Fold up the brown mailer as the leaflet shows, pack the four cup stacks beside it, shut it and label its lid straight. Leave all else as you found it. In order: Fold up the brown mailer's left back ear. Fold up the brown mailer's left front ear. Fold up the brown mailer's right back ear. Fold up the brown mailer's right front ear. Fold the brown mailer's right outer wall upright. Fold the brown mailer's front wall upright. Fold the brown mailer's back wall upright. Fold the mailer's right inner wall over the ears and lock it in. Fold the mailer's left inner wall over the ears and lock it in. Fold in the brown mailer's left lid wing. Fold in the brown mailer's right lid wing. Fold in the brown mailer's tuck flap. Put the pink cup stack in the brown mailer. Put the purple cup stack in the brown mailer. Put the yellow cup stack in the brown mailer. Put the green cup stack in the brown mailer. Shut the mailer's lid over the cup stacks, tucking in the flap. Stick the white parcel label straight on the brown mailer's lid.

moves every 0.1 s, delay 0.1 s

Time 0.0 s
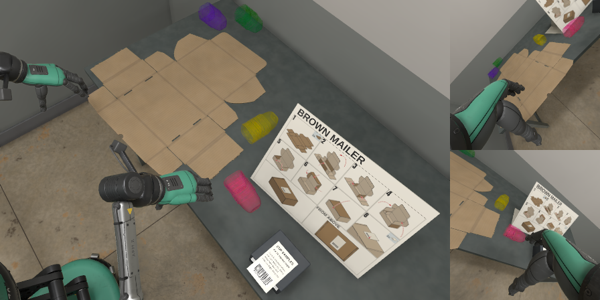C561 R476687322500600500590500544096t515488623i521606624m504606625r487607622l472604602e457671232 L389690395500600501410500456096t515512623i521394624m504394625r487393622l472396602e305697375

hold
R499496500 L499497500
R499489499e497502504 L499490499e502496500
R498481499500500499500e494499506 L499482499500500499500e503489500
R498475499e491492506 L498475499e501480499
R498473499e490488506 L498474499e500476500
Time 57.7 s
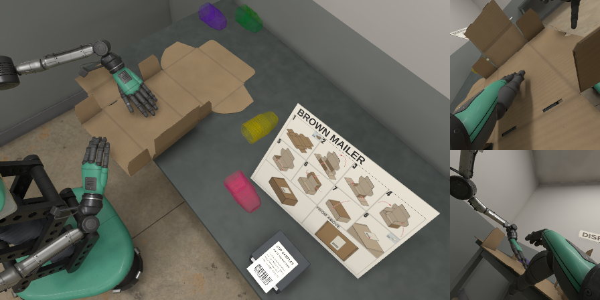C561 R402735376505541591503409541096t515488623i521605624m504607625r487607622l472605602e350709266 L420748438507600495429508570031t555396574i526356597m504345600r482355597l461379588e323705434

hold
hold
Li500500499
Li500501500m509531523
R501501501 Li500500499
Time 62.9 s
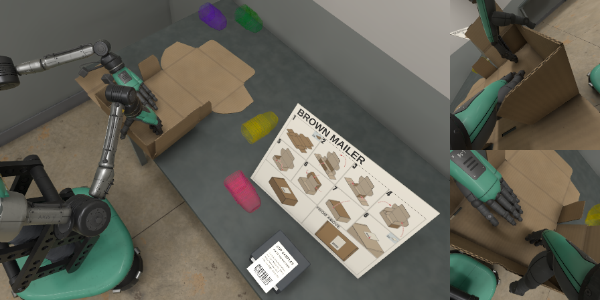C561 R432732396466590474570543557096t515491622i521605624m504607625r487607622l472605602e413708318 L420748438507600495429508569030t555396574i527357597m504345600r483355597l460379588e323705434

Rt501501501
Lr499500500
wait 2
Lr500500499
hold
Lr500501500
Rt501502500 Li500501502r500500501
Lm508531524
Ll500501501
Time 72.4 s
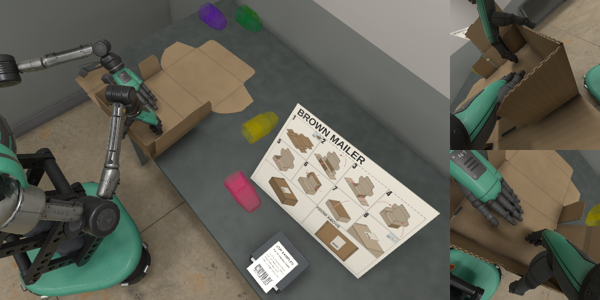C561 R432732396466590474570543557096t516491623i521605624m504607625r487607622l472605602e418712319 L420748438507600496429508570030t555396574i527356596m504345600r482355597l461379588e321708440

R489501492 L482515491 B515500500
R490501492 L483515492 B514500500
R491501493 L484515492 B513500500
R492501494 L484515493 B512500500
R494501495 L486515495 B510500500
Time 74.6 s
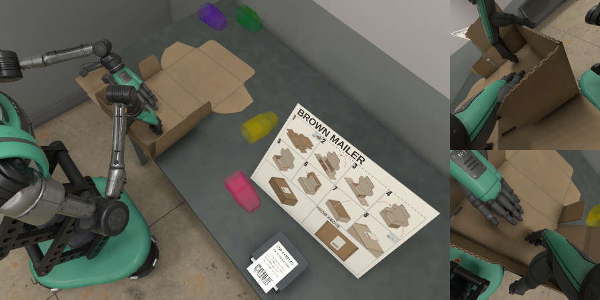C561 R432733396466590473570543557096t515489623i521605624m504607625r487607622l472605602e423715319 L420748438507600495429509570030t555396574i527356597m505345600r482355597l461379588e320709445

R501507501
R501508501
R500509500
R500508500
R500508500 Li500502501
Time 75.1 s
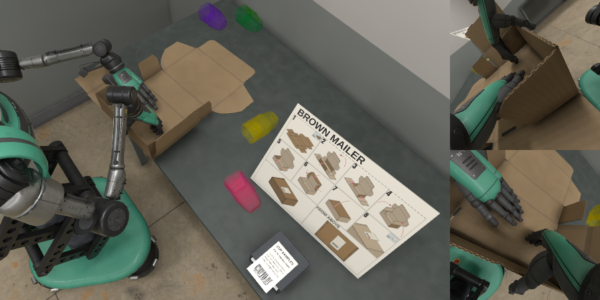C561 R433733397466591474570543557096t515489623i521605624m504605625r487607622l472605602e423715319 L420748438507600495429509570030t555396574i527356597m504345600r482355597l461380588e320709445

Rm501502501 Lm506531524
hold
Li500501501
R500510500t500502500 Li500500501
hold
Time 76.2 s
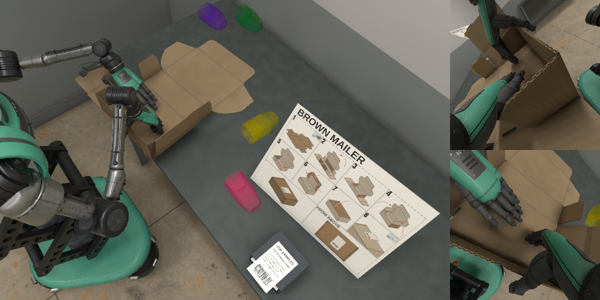C561 R433733397467591474571541557096t516490623i521605624m504604626r487607622l472605602e423715319 L419746437504600497428505569028t555396574i527358598m504349604r483356598l461379588e321709446

L490457520496491505500i500499499m503514509
Rm500507500 L490459528489489501500m497485490
Rm500507499 L492465531486489499500i499500500m495476482r499500499
Rm500508499 L500477533485488498500i499501500m494479484r499499498
Rm501508499 L509488532484488498500m497488489r500499499
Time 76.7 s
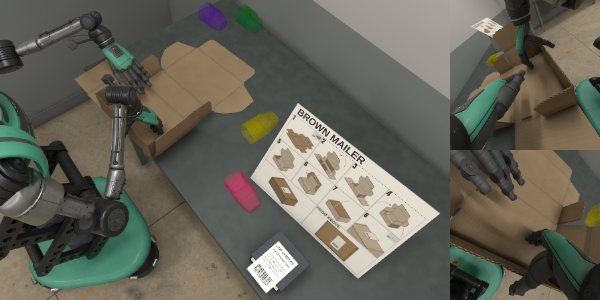C561 R433733397467591474571541557096t514488622i521605624m504604626r487607622l472605602e423715319 L414725446498599486418506557022t555396574i527359600m508360615r483355598l461379588e320704452

Rm501508499 L517496532484488499500m498494494r500501500
Rt501503501 L520500531484488499500i501496495r500501501
Rm501509499 L521501530484488499500r500501501
L520501529484488499500m500499499l500501501
L519500523484489500500l499498497
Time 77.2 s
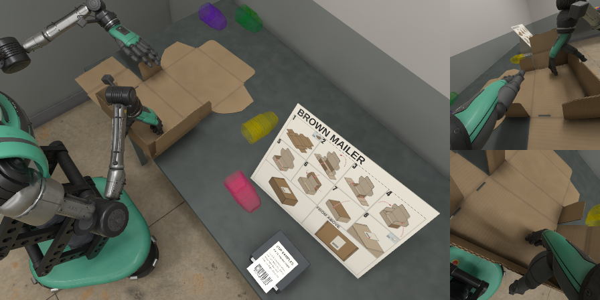C561 R433733397467591474571542557096t515489623i521605624m504605625r487607622l472605602e423715319 L422722461507591458408522533027t555396574i526360601m504347603r482355597l461379588e327703453

L518499516484491502500
Rm501510498 L518498506483493503500
L517497499483494504500
L516496494482495505500
Rm500511498 L515495492482495506500i500501500
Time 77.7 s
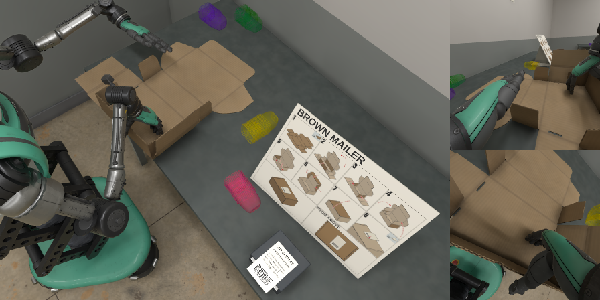C561 R433733397467591474571542557096t515489623i521605624m504605625r487607622l472605602e423715318 L431720466512574434404525511028t555396574i527359601m504347602r482355598l460379588e338702453

L515496492482495506500i500497496l500498497
L516496491482495506500
L516496491481495506500
L514496491482496505500
Rt501503500m501512498 L509498495489498503500
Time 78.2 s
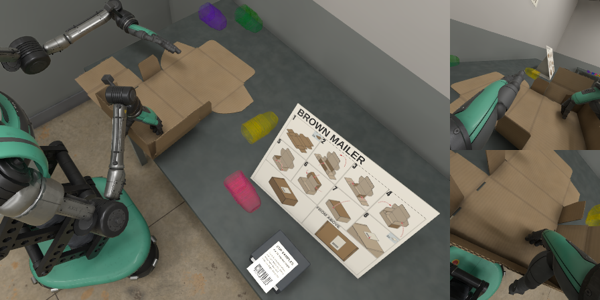C561 R433733397467591474571542557096t515489623i521605624m504605625r487607622l472605602e423715319 L438716461512550414401516495028t555396574i526360601m504347602r482355598l461380588e345701450

hold
L502501501i500501500
Li500497496
Rm501513498
hold
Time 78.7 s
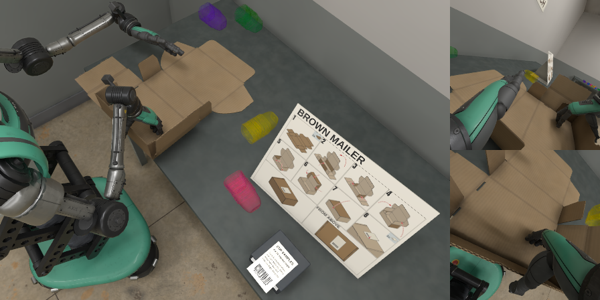C561 R433733397467591474571542557096t516491623i521605624m504605625r487607622l472605602e423715319 L440714459512542410401513492027t555396574i526361603m504347602r482355598l461380588e347702449

L502502501
Rm500514498 L503502502i500501500
Li501497496
hold
L501502501
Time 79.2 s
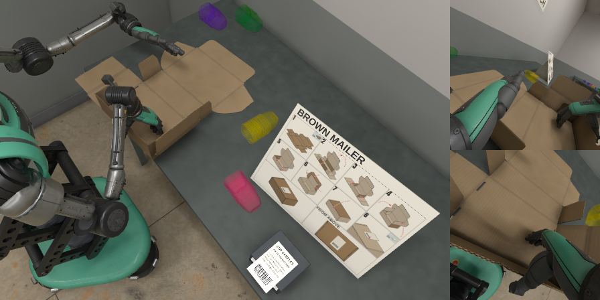C561 R433733397467591474571542557096t516491622i521605624m504605625r487607622l472605602e423715319 L441715459512542410401513492027t555396574i526361603m504347602r482355598l461380588e347701449

Rm500515498
hold
Li500501500
Rt500501501 Li500497496
Rm501516497 Li500497496
Rm501516496
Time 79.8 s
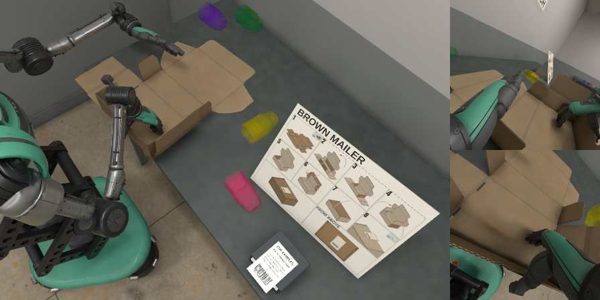C561 R433733397468591475571541557096t515489622i521605624m504605626r487607622l472605602e423715318 L441715459512542410401513492028t555396574i526360602m504347602r482355598l461379588e347701449

L501502501499499501500
Rm501517496 L500510503493499501500
Rt500504501 L498519505486498500500
L496523505483498500500
L494521503484498500500
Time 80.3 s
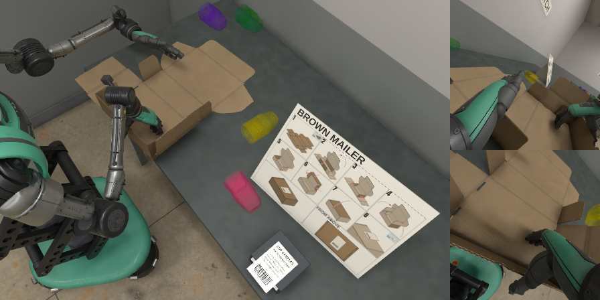C561 R432733396468591475571541557096t515490623i521605624m504606626r487607622l472605602e423715318 L440719460514530406401511488028t555396574i526360601m504347602r482355598l461379588e348701448

Rm500517496 L492514496490499500500
R500509500 L488507490
L487499487503501499500l500501501
L486494488508503497500l499498497
L486492487512505496500
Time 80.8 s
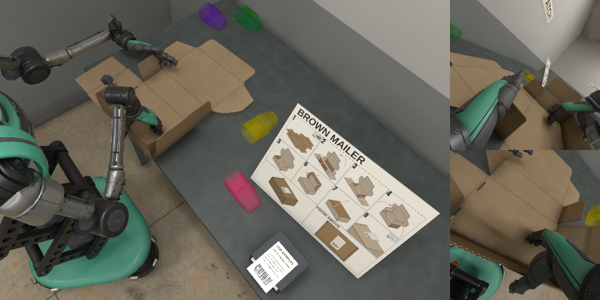C561 R432733396468591474571541557096t515491623i521605624m504606626r487607622l472605602e423715318 L434722456515522404402512487028t555396574i526359601m504347602r482355598l461379588e344706444

Rm501517495 L485494486514506495500l499497496
Rt501502500 L484494486514506494500
L483495486514506493500l500498496
Rm499512497 L483497485515505493500i500501500l501498496
Rt503501500m499511498 L484500485516504493500i500497496l501498496
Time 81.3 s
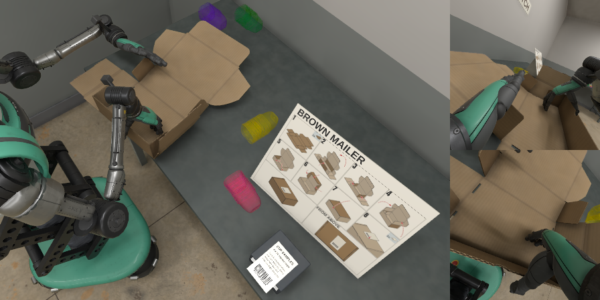C561 R432733397468591475571541558096t514491623i521605624m505611623r487607622l472605602e423715318 L425720449510544411403524502028t555396574i526359601m504347602r482355598l459378586e334710442

Rm498510499 L484503484516502493500l501499496
Rm498509499 L484506484516501492500l501499496
Rt503500501m498508499 L485508484515501492500l501501499
Rm498508499 L486510485515501493500i501497496l501500498
Rt504501501m498507500 L486513485515500493500i500501500
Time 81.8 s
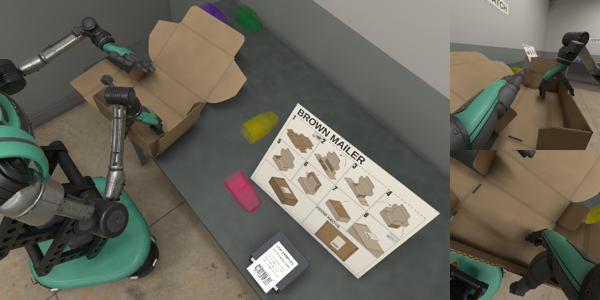C561 R433733397468591475571540558096t514489622i521605624m505610624r487607622l472605602e423715318 L417722442515566427407535513028t555396574i526359601m504347602r482355598l460376581e322714438

Rm498506500 L486515486514500493500i501497496l501501501
L487516487513500494500
Rm498505500 L488517488511499495500l500501503
Rm497504500 L490517488507498497500l500502504
L492516489504497499500i500501500l499502505
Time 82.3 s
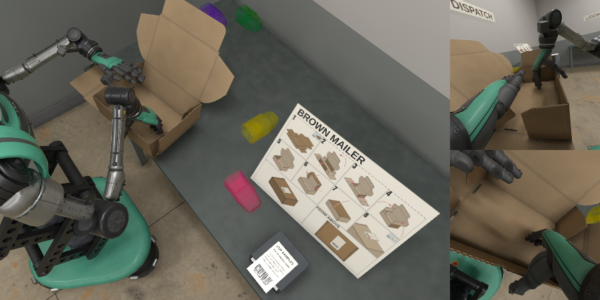C561 R433733397468592475571540559096t515490623i521605624m505610625r487607622l472605602e423715318 L410728436526580445412543522028t555396574i527359601m504347602r482355598l461375580e309716430

Rt503502501m497503500 L496513493i500497496
Rm497502500 Ll498504505
R501510500m497501501 Ll497504505
Rm497500501
R500511500m497500501 Li500501500l496503504
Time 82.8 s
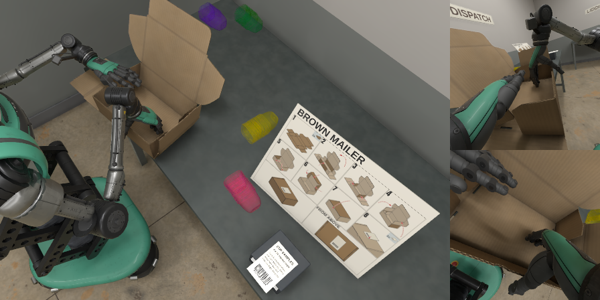C561 R433733397468592476570540559096t516488623i521605624m505610625r487607622l472605602e423715318 L408730434529581450413544522028t555396574i526359600m504347602r482355598l462375582e304716426

Rm497499501 L499511499i500497496l496504505
Rm497498501 L495515494
L492518491l496505506
Rt502503500m497497501 L491520490l496506507
Rm497496501 L494520495498500503500l496507508
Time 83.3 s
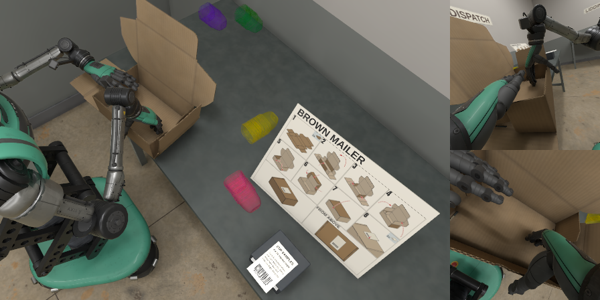C561 R432733397469592476570540559096t516489623i521605624m504610625r487607622l472605602e423715318 L405732430530582451414545523028t555396574i526359600m504347602r482355598l461375583e301716423

Rm497495501 L499519502503499501500i500501500l495506506
Rt502501501m498495502 L504517507506499499500i501497497
Rt500501500m498495502 L504517508508500498500l495503502
L504515508505500500500l496505504
Rt499504501 Lt499500500i500500499l497504503
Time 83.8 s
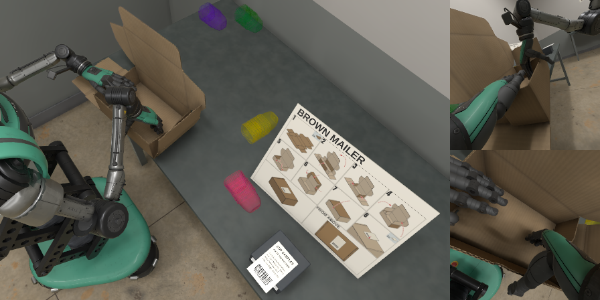C561 R433733397468592476571540558096t517488622i521605624m503608625r487607622l472605602e423715318 L405736431536586463417547529029t555396574i527358599m504347602r482355598l459380588e297716419

R499511498m499495503 Lt499500501i500500499l498502502
Lt501500501
L502513503497500502500i500497496l498499500
R499511499 L502512503t498500501
Rt499503500m500497501 L502511503t497499501l500501501
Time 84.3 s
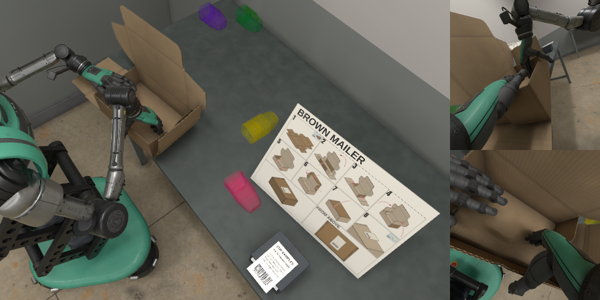C561 R433733397469592476571540558096t516490622i521605624m503606626r487607622l472605602e423715318 L405737431536586465417547530029t559397574i526360601m504347602r482355598l458379587e297716420

L502510503t496499501l500499498
L502510503t497499501
Rm501498501 Lt496499501l499500500
Ll500501501
hold
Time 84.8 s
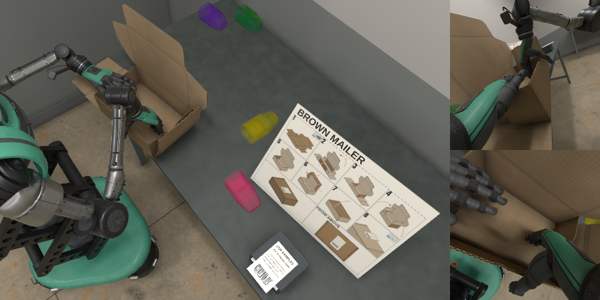C561 R433733397469592475571540558096t516492622i521605624m503606625r487607622l472605602e423715318 L405737431535586464416546529029t557396574i526360601m504347602r482355598l459377585e297716420

Lt496499500l501501502
hold
L502509503t497499500
Rm501498502 Lt498499500l499503503
Rt499501501 Lt498499500l499504504
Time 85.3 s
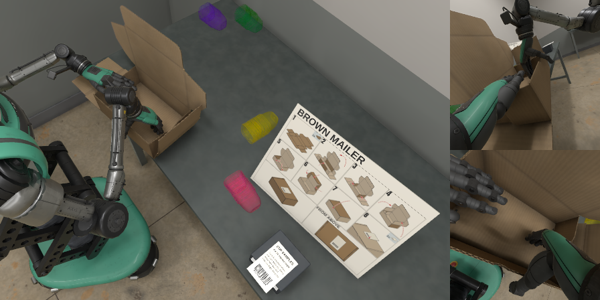C561 R433733397469592475571540558096t516491622i521605624m503606625r487607622l472605602e423715318 L405736431535586464416546529028t553395574i526360601m504347602r482355598l461377585e297716420

Rm501499502 Lt499500500
R499511499 Lt500500501l499501500
Ll498500499
Rm502500501 Lt499500501l498499498
Lt499500501l499500500
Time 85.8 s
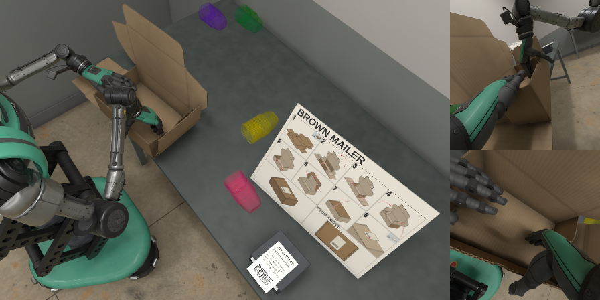C561 R433733397469592475571540558096t515489622i521605624m504606626r487607622l472605602e423715318 L405737431535586464416546529028t556396574i526360601m504347602r482355598l460379586e297716420

Rt499503500
L502510503
Lt498499500
Rm501500500
Lt498499500
Lt496499500
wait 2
Lt498499500
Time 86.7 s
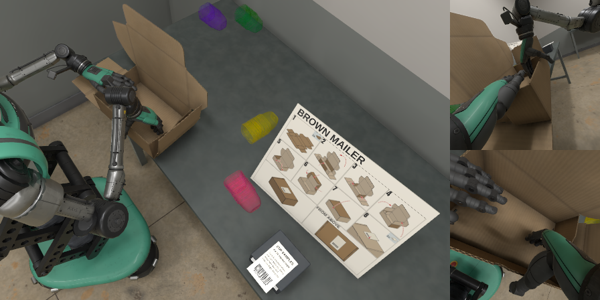C561 R433734397468592475571540557096t516491622i521605624m504606625r487607622l472605602e423715318 L405737432535586464416546529028t554396574i526359601m504347602r482355598l460378585e297716420

Rm501500502 Lt497499500
hold
Lt499500501
R499509499498498503500 Lt499500501
R501498497499492502500m501501501 Lt501501501i500501500l499501502
R503485495501485501500 Li500497496
R506473495504481500500t499499501e517490494 Lt500500501l499501501
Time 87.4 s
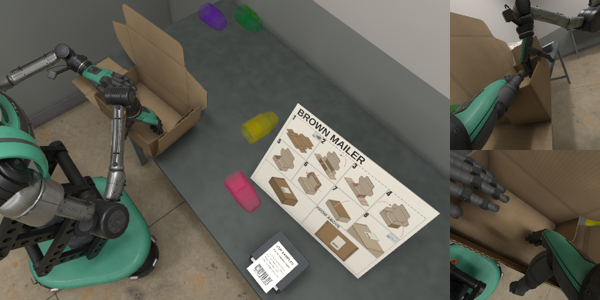C561 R433732396471592473567540562096t515492622i521605624m505607626r487607622l472605602e424715318 L405737432535586464416546529027t555396574i526361602m504347602r482355598l461377585e297716420

R506467495505481499500t500497501m499500499e527484492 Lt499500501
R506467495504481499500t500496500e533478490 L501509502l498501501
R506468495504481498500e534474488 Lt499500500
R507468496505481498500t501499500e532471487 Li500501500
R506469495505481498500e530470486 Li501497496l498501501
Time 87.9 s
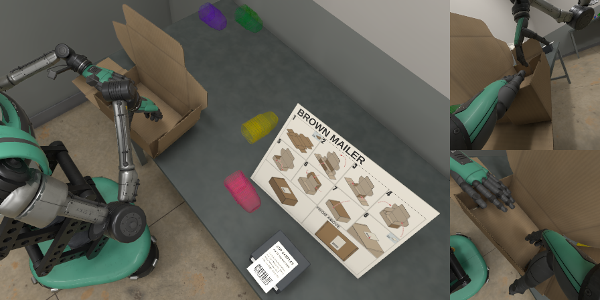C561 R436715392484595473542532585096t515488623i521605624m504607625r487607622l472605602e438706313 L405736432535586464416546529029t555396575i526359601m504347602r482355598l460376584e297716420

R506469495505481498500e527468486 Lt498499500l498502502
R507469494505482498500e521473488 Lt501500500
R509471493505482499500e512482488 Lt500499500
R511475491506482499500 Lt499500500i500501500
R515479488508483500500 Lt497499500i500497496
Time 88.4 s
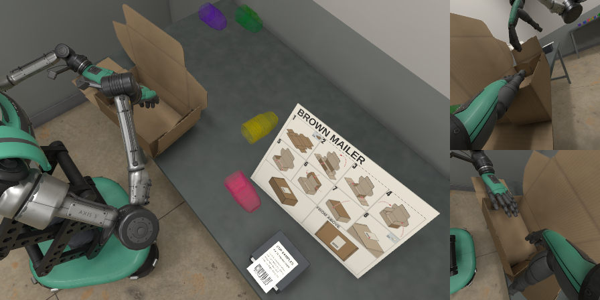C561 R440699389496598478512522597096t515488623i521605624m504607625r487607622l472605602e450692306 L405736432535586464416546529029t557396574i527359600m504347602r482355598l459377585e297716420

R519484485510485501500 Lt498500500
R523489482512486502500 Lt495499500l500501501
R526492480513486502500 Lt499500501
R527493479513486502500 L501510501t497499500i500501500l500502502
R527493479513486502500 Lt499500501i500497496
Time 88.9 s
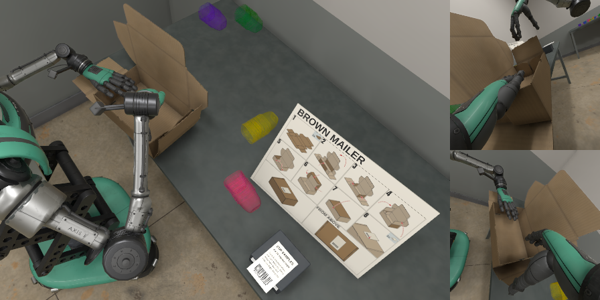C561 R451692380498600498484501599096t515488623i521605624m504607625r487607622l472605602e447688290 L405736432535586464416546529028t554396574i526359600m504347602r482355598l460377585e297716420

R528496480513486503500 Lt500500501
R530500481513486504500e488510493 Lt501500500
R532504482512487505500 Lt501500500
R533508483512487506500 Lt500501500
R535509484512487506500 Lt500501501i500501500
